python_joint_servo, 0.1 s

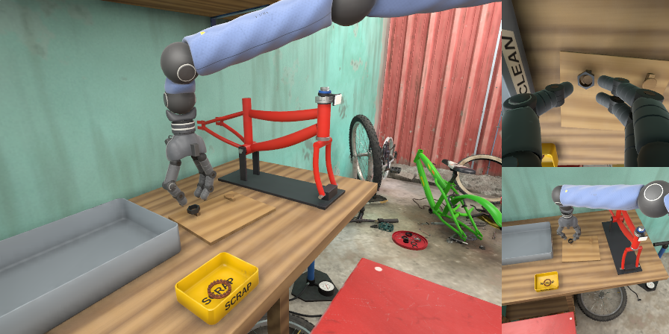R joints 90 -8 -129 35 -66 31 -107, 1010 54 851, -1 0 -100, -39 -92 0, 37, tips 0 -31 175, 15 29 177, -15 29 177. Torso joints 747. Base. Camera 586 673 1169, 35 -88 -32, -93 -35 -4
arm.servo_j([1.577, -0.138, -2.247, 0.605, -1.148, 0.546, -1.875])
arm.gripper.move(0.037)
arm.move_thumb(0.000, -0.031, 0.175)
arm.move_index(0.015, 0.029, 0.177)
arm.move_middle(-0.015, 0.029, 0.177)
torso.move(0.747)
base.move(0.000, 0.000, 0.000)

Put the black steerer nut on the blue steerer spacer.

arm.servo_j([1.579, -0.132, -2.242, 0.617, -1.143, 0.530, -1.870])
arm.gripper.move(0.046)
arm.move_thumb(0.000, -0.035, 0.177)
arm.move_index(0.015, 0.033, 0.178)
arm.move_middle(-0.015, 0.033, 0.178)
